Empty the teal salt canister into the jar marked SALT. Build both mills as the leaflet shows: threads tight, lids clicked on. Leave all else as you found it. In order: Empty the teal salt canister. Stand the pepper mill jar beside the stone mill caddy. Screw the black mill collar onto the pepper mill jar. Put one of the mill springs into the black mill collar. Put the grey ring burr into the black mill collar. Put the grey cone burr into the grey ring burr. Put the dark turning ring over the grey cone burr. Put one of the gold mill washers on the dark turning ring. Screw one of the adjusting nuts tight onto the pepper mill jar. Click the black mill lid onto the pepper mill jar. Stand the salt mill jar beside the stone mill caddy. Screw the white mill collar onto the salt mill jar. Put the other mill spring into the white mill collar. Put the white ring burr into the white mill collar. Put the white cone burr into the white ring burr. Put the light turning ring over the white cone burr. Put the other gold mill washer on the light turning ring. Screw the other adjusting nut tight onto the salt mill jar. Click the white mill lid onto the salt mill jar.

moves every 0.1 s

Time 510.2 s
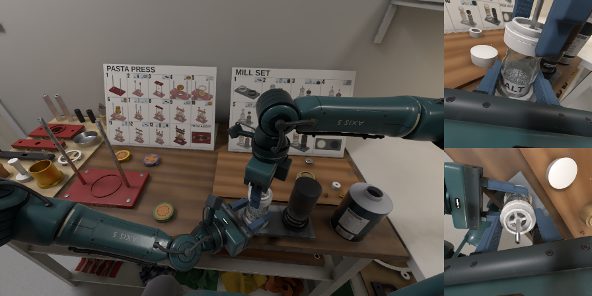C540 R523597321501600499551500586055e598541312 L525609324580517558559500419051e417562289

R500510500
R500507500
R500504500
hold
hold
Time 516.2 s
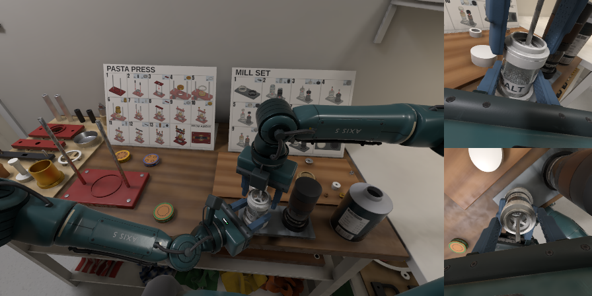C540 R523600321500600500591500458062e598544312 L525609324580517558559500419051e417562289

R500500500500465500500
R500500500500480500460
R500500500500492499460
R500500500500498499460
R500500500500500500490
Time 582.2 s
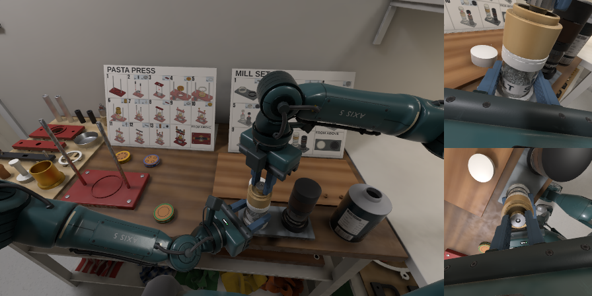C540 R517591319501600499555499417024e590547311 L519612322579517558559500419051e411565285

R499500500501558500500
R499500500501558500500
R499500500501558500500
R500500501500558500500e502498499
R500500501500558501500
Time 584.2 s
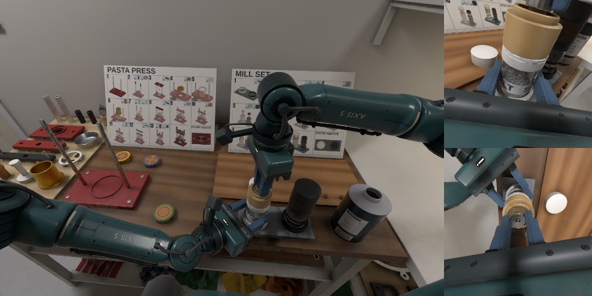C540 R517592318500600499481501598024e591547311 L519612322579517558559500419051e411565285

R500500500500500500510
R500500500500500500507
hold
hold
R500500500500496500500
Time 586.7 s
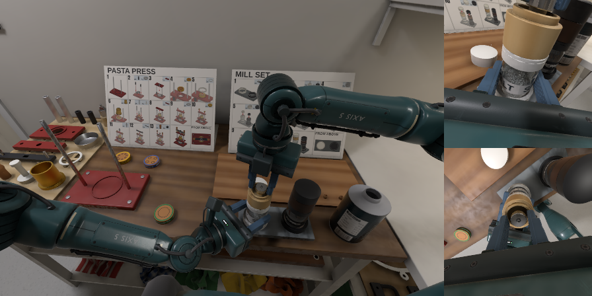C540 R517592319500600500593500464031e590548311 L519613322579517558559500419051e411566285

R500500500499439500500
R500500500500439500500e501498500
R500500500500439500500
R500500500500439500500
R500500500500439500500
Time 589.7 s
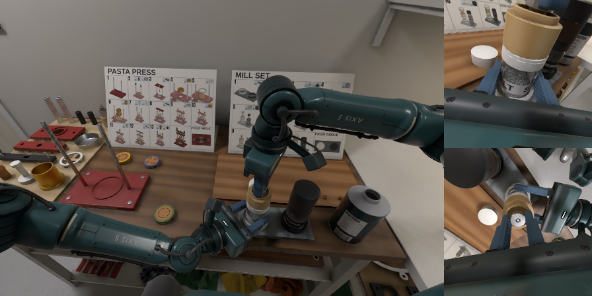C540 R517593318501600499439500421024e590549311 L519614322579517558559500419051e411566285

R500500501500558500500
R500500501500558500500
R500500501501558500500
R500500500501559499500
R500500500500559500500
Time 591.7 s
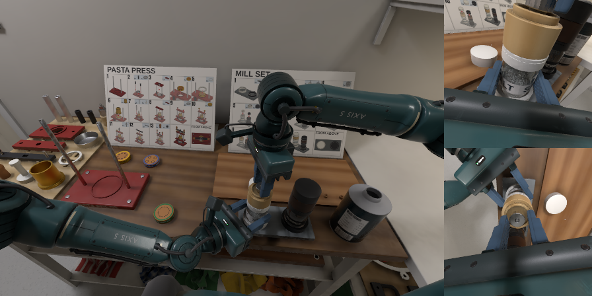C540 R517592319500600499476501597031e591547311 L519612322579517558559500419051e411565285

R500500500500457500500
R500500500500446500500e500498500
R500500500500444500500
R500500500500443500500
R500500500500443500500
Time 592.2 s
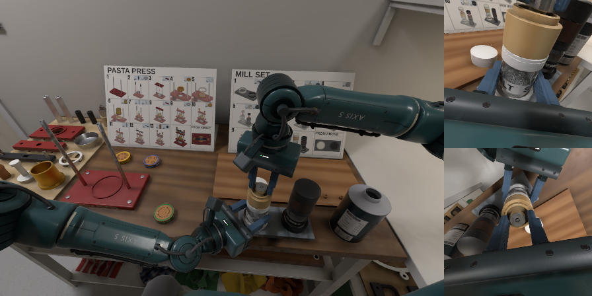C540 R517592319501600499407501536031e591547311 L519613322579517558559500419051e411566285

R500500500500443500500
R500500500500444500500
R500500500500444501500e502498499
R500500500500444501500
R500500500500443500500
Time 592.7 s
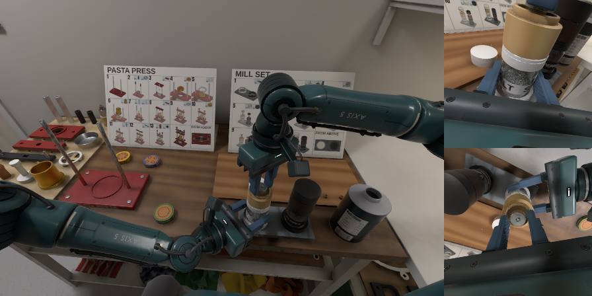C540 R517592319500600499420500440031e591547311 L519613322579517558559500419051e411565285

R500500500500443500500
R500500500500444500500
R500500500500444500500
R500500500500443500500e500498500
R500500500500446500500
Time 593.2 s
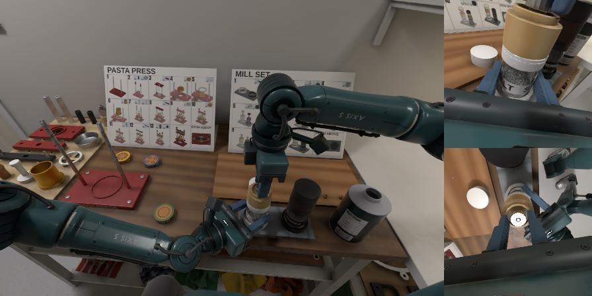C540 R517592319500600499509499400031e590548311 L519613322579517558559500419051e411565285

R500500500500458500500
R500500500500473500469
R500500500500487500500
hold
hold
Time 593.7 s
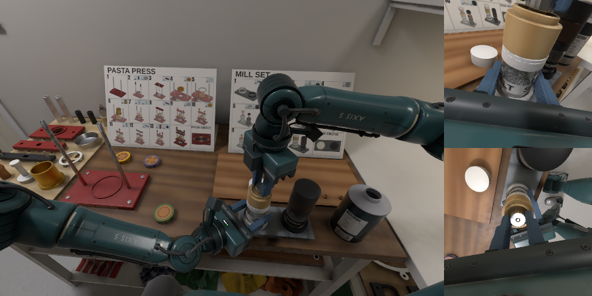C540 R517592318500600499542499409025e590548311 L519613322579517558559500419051e411566285

R500500501500504500500
R500500501500525500500
R500500501500548500500
R500500500500559500500
R500500500500561500500e500497500
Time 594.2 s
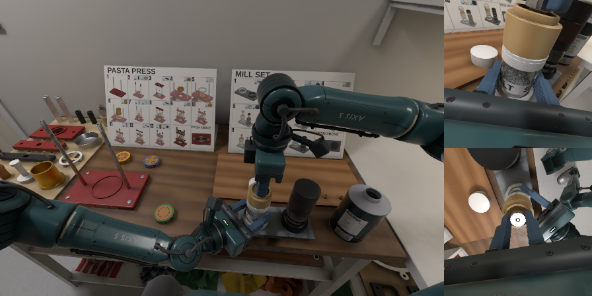C540 R517592319500600499477499403025e590548311 L519613322579517558559500419051e411565285

R500500500500562500500
R500500500500562500500
R500500500500562500500
R500500500500562500500
R500500500500562500500
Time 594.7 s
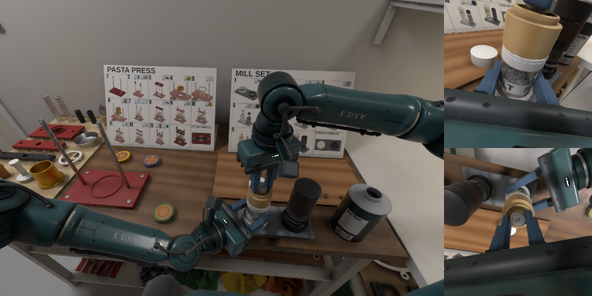C540 R517592319500600499403500477025e591547311 L519612322580517558559500419051e411565285

R500500500500563500500e499497500
R500500500500563499500
R499500500500560500500
R499500500500548500500
R499500500500534500500
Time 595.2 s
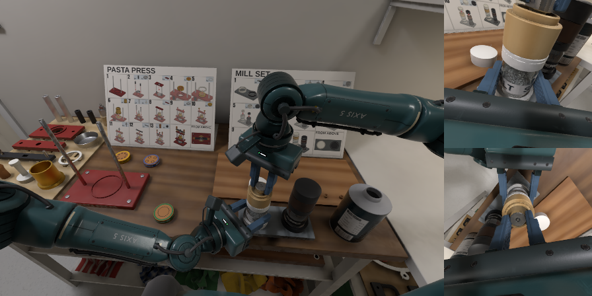C540 R517592319500600499427501568025e591547311 L519612322580517558559500419051e410565285

R500500500500526500500
R500500500500523500500
R500500500500516500500
hold
hold
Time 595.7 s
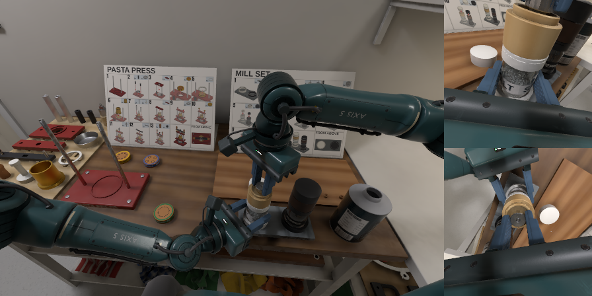C540 R517592318500600499447501585024e591547311 L519612322580517558559500419051e410565285

hold
R500500501500500500510
R500500501500500500509
hold
hold
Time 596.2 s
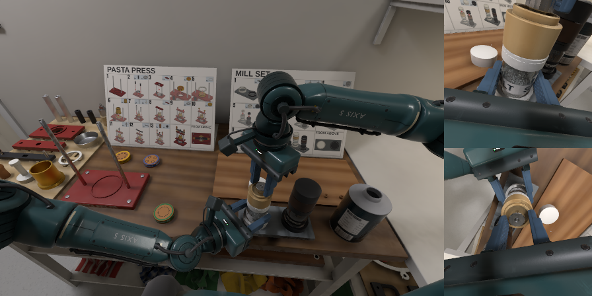C540 R517592319500600499447501585033e591547311 L519612322579517558559500419051e411565285

hold
hold
R500490499
R500480500
R501480506501497500500
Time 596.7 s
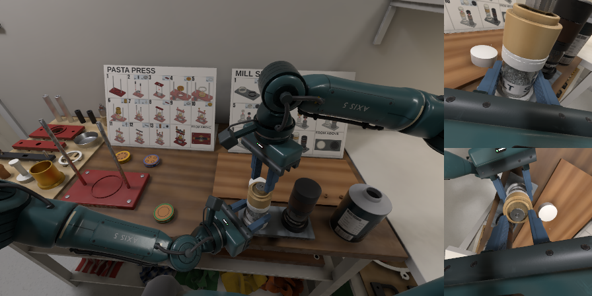C540 R517587319500600499447501585033e590545311 L519612322579517558559500419051e411565285

R502489513500493500535
R505502522500488500500
R506512528500484500500
R507522531500482500500
R507529532500481500500e500509499
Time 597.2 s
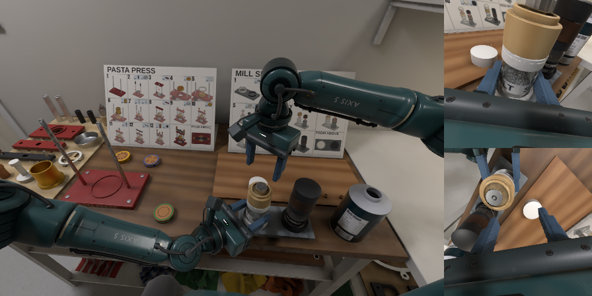C540 R519590330501600499429501571066e591546311 L519612322579517558559500419051e411565285

R507535532500481500500e500511499
R506540530501483500500e498512500
R505542523501486500500
R503540517501490500500
R501530509501494500500
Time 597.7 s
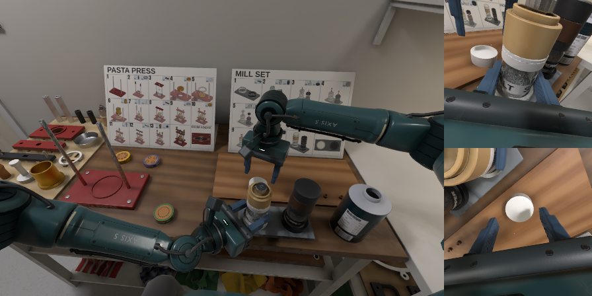C540 R522610343501600499413502549068e589553311 L519612322579517558559500419051e411565285

R500519504
R500509501
hold
hold
hold
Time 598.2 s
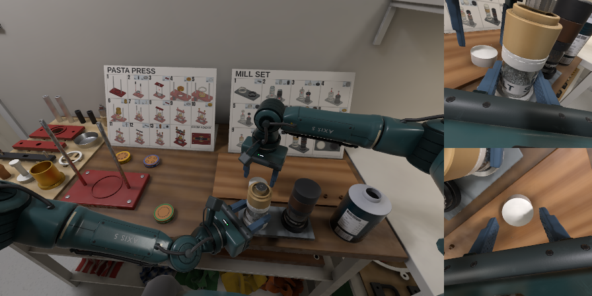C540 R522615344501600500412501547068e589555311 L519612322579517558559500419051e411565285

R501510500
R501519500500500501500
R500521499
R500515500
R499509500
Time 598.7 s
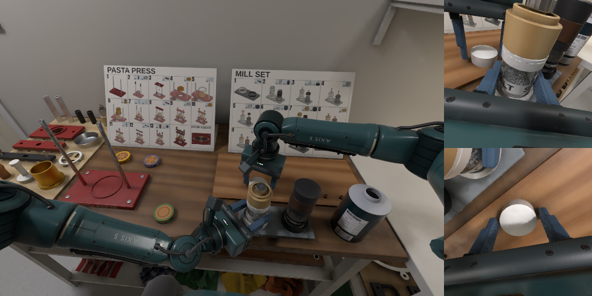C540 R523623344500600500412500547068e589558310 L519612322579517558559500419051e411565285

R500503500
hold
R500500500500500500460
R500500500500500500460
R500500500500500500460
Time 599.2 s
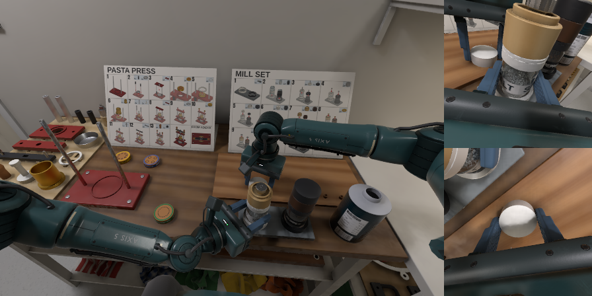C540 R523624344500600500412500547056e589559310 L519612322579517558559500419051e411565285

R500500500500500500460
R500500500500500500490
R500500500500500500490
R500500500500500500490
hold
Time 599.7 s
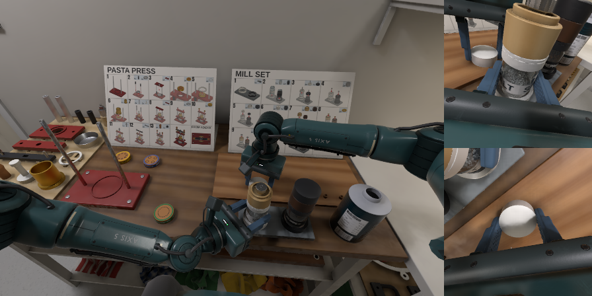C540 R523624344500600500412500547055e589559310 L519612322579517558559500419051e411565285

hold
hold
hold
R500486500
R500470499
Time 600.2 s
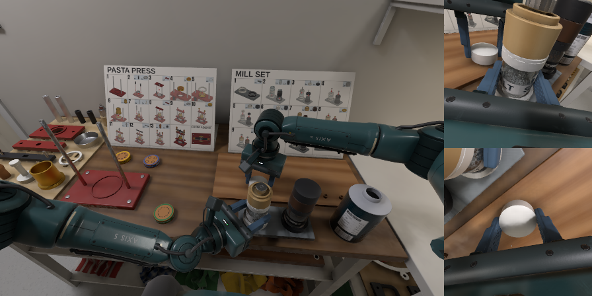C540 R523620344500600500412500547055e589558310 L519612322579517558559500419051e411565285

R499455496
R498449491
R496446484e502476502
R495448477e500478502
R494454468e500482501
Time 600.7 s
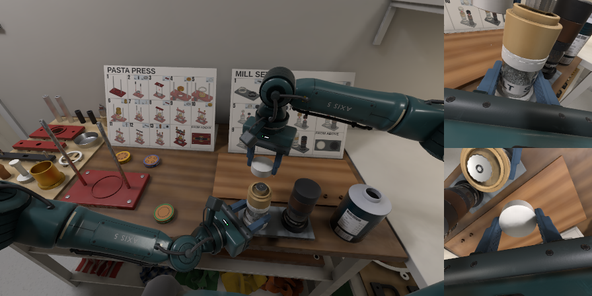C540 R521596338500600500412500547055e591548311 L519612322579517558559500419051e411565285

R492461463
R492472460
R492484462
R494498473
R496506485
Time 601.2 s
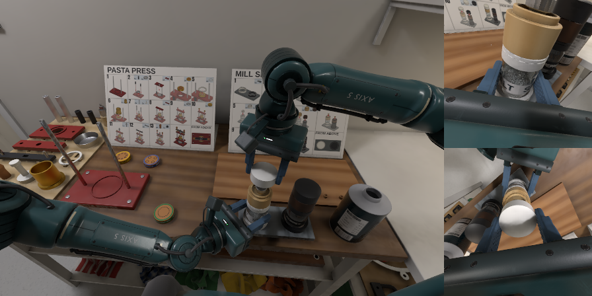C540 R517583320500600500412500547055e590543311 L519612322579517558559500419051e411565285

R498507494
R499503499499500500500
R500501500
hold
R500502500
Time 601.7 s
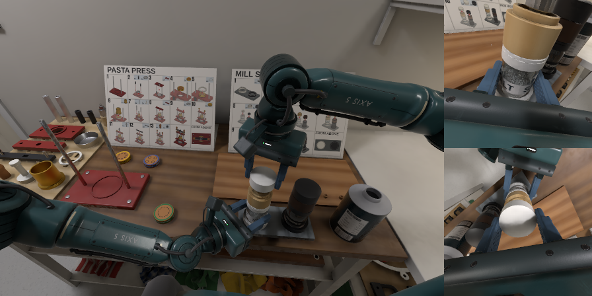C540 R517585319500600499412500547055e590544311 L519612322579517558559500419051e411565285

R500509500
R500517500
R500517500
R500512500
R500506500
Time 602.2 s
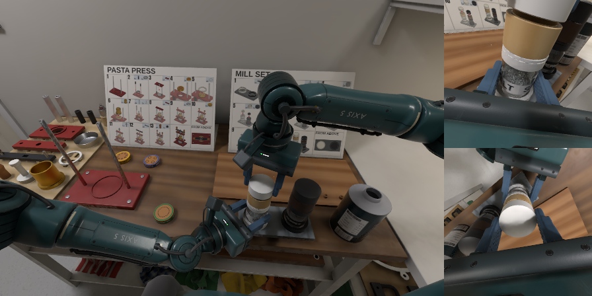C540 R517592319500600499412501547055e591547311 L519612322579517558559500419051e411565285

hold
hold
R500503500
R500506500
R500507500
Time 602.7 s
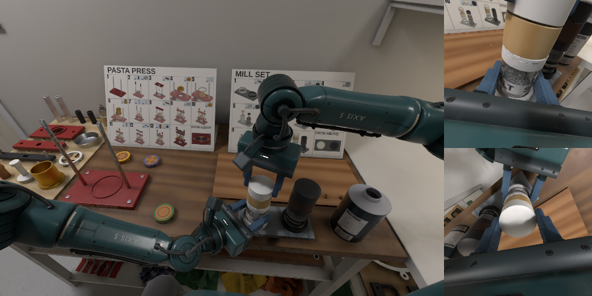C540 R517593319500600499412500547055e591547311 L519613322579517558559501419051e411565285

R500509500
R500509500
R500508500
R500505500
R500501500
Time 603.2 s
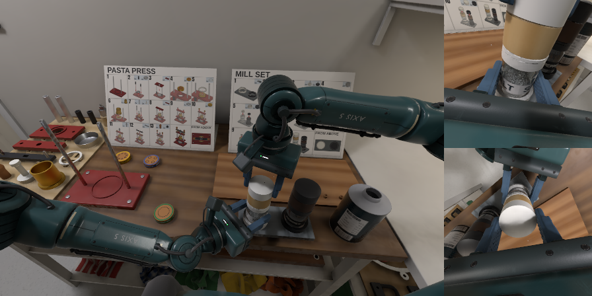C540 R517593319500600499412500547055e591548311 L519613322579517558559500419051e411565285

R500498500
R500497500
R500496500
hold
hold
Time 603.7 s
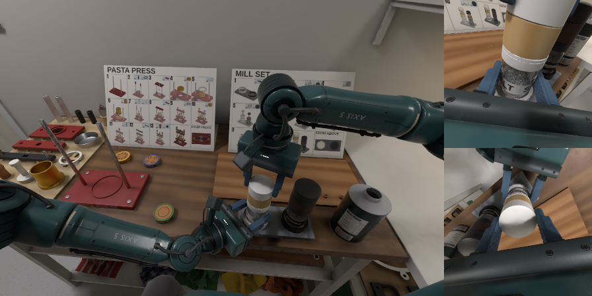C540 R517592319500600499412501547055e591547311 L519612322579517558559500419051e411565285

hold
R500499500
R500501500500500500510 L500502500500500500521
R500501500500500500509
L500500500
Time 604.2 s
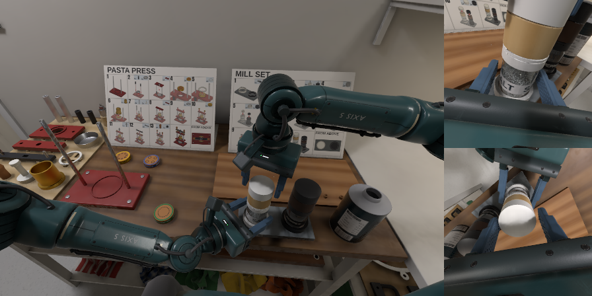C540 R517592319500600499412500547064e591547311 L519613322579517558559500419069e411565285

hold
hold
hold
R500486500 L488498492
R500471498500500500536 L476496483
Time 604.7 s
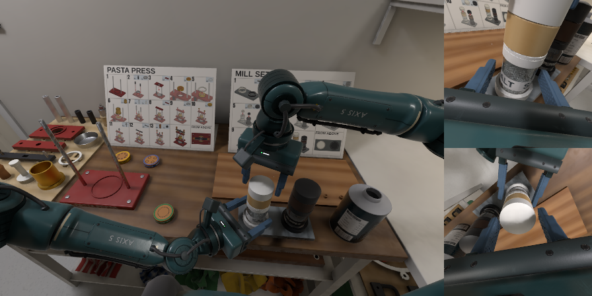C540 R524587322500600499412500547065e597545314 L522610323579517558559500419072e416563288

R501459493 L466494476
R503457488e500473500 L464493474e466490484
R504464486e503471497 L471495479
R504476487e503478496 L482496487
R503489492 L492499494
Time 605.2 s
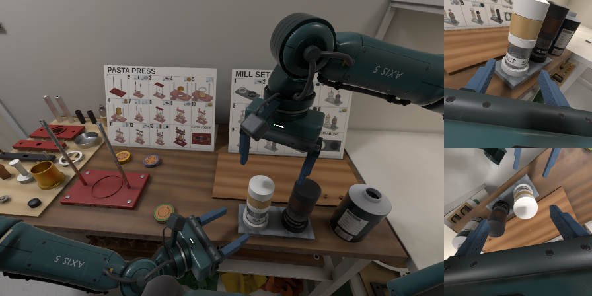C540 R518571313500600500412500547100e591535311 L502609310579517558559500419072e395562278

hold
hold
hold
L500500500
hold
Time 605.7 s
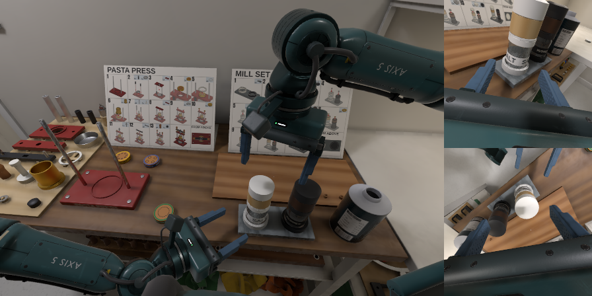C540 R518571313500600499412500547100e591534310 L501609309579517558559500419072e394561277

hold
hold
hold
hold
hold
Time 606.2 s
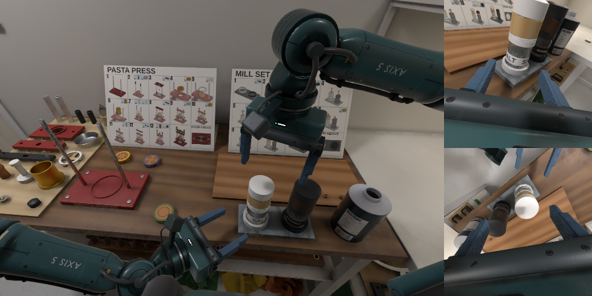C540 R518571313500600499412500547100e591534310 L501609309579517558559500419072e394561277

hold
hold
hold
hold
hold
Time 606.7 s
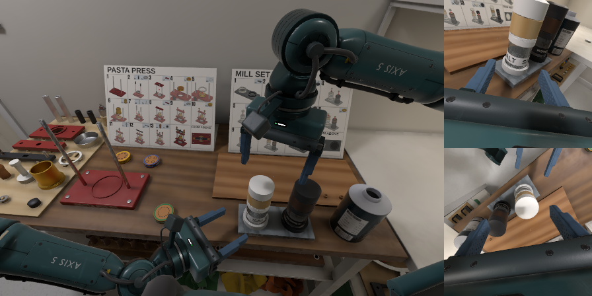C540 R518571313500600499412500547100e591534310 L501609309579517558559500419072e394561277

done
